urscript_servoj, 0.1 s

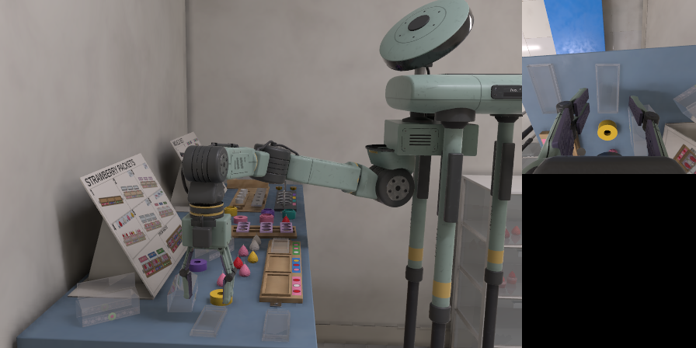R joints -18 102 -89 61 100 -97 -7, 651 487 67, 0 0 -100, 100 -7 0, 66. Torso joints 592. Base. Camera 491 1389 447, 6 -98 -16, -100 -7 1
servoj([-0.3131, 1.7783, -1.5537, 1.0573, 1.7468, -1.6846, -0.1199])
rq_move(116)
set_torso([0.592])
set_base([0.000, 0.000, 0.0000])

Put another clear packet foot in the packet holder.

servoj([-0.3052, 1.7577, -1.5571, 1.0848, 1.7325, -1.6671, -0.1030])
